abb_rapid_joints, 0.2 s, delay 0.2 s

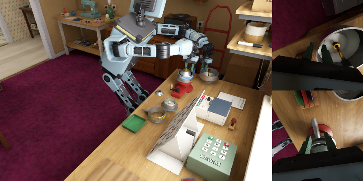R joints 126 3 -102 73 100 -82 -14, 541 31 902, 0 -1 -100, 99 -14 0, 40. L joints 116 26 -101 63 94 -78 84, 637 209 829, 0 0 -100, 73 -69 0, 26. Torso joints 384. Base. Camera 790 -1383 1687, -38 72 -58, 90 44 -3
T_ROB_R: MoveAbsJ [125.8,3.0,-101.7,72.6,100.2,-81.8,-14.0], vmax, fine, tool0;
T_ROB_R: g_MoveTo 40.4;
T_ROB_L: MoveAbsJ [116.4,25.6,-101.0,63.5,93.7,-78.3,84.3], vmax, fine, tool0;
T_ROB_L: g_MoveTo 25.9;
Set_torso [384.2];
Set_base [0.0,0.0,0.0];

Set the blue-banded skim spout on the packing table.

T_ROB_R: MoveAbsJ [123.5,2.8,-102.5,72.4,98.3,-80.1,-14.1], vmax, fine, tool0;
Set_base [-0.1,-0.1,0.0];
